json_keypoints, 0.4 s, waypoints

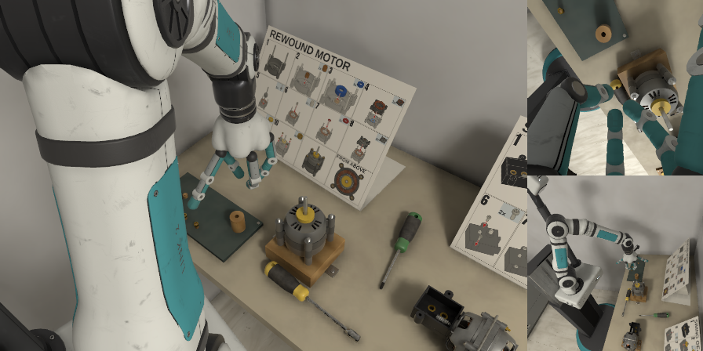R 367 313 218, 0 -1 -100, 34 -94 1, 18, tips 0 -17 146, 111 -36 131, 10 14 147, -10 14 147, -113 -37 129. Base. Camera 70 -178 817, 39 57 -73, 79 -61 -6
{"arm": {"points": [366.7, 313.5, 337.9, 360.8, 330.4, 217.8, 373.8, 294.9, 218.1], "thumb": [0.0, -16.6, 146.2], "index": [111.0, -35.7, 131.0], "middle": [10.1, 13.8, 146.6], "ring": [-10.0, 13.8, 146.5], "little": [-113.2, -36.8, 128.8]}, "base": [0.0, 0.0, 0.000]}

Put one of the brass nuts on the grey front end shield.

{"arm": {"points": [304.6, 401.4, 271.5, 291.7, 415.2, 151.4, 318.5, 388.1, 151.5], "thumb": [0.0, -16.1, 145.8], "index": [113.5, -36.9, 128.5], "middle": [10.2, 14.1, 146.8], "ring": [-9.5, 13.5, 145.8], "little": [-112.8, -37.1, 129.3]}}
